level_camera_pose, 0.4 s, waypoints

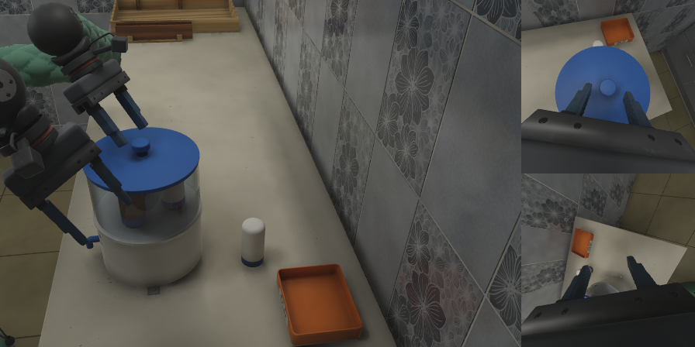R -200 447 513, 53 85 -5, -68 39 -63, 66. L -220 471 778, 55 81 -20, -35 0 -94, 58. Base. Camera 769, 2 58 81, 100 -3 0
R450612378553585495432539437066 L445618445555581480465500406058 B500500500

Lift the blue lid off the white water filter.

L450625443555581480465500406058
